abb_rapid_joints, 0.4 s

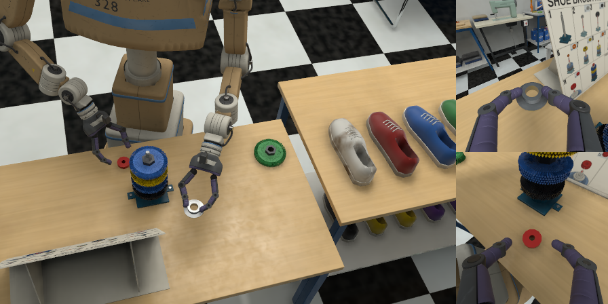R joints 10 26 -59 100 -18 -35 116, 299 -23 46, 36 59 -72, 85 -52 -1, 67, tips 0 -42 146, 0 42 147. L joints -3 6 -2 100 -11 -33 97, 508 253 150, 87 -14 -46, -17 -99 -1, 30, tips 0 24 145, 0 -23 146. Torso joints 618. Base. Camera 1205 317 1381, -59 1 -81, -11 99 9
T_ROB_R: MoveAbsJ [9.6,25.8,-58.6,99.7,-17.9,-35.1,116.5], vmax, fine, tool0;
T_ROB_R: g_MoveTo 67.5;
T_ROB_R: Set_thumb [0.0,-42.4,145.9];
T_ROB_R: Set_index [0.0,41.7,146.7];
T_ROB_L: MoveAbsJ [-3.1,5.9,-1.6,99.7,-11.1,-32.8,96.9], vmax, fine, tool0;
T_ROB_L: g_MoveTo 30.5;
T_ROB_L: Set_thumb [0.0,23.6,145.5];
T_ROB_L: Set_index [0.0,-23.4,146.2];
Set_torso [617.6];
Set_base [0.0,0.0,0.0];

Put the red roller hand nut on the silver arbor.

T_ROB_R: MoveAbsJ [9.6,25.8,-58.6,99.7,-17.9,-35.1,116.4], vmax, fine, tool0;
T_ROB_R: g_MoveTo 67.6;
T_ROB_R: Set_thumb [0.0,-42.6,146.0];
T_ROB_R: Set_index [0.0,42.0,146.7];
T_ROB_L: MoveAbsJ [-8.9,7.9,-2.9,118.8,-23.1,-42.8,105.1], vmax, fine, tool0;
T_ROB_L: g_MoveTo 15.6;
T_ROB_L: Set_thumb [0.0,13.1,141.8];
T_ROB_L: Set_index [0.0,-7.7,141.0];
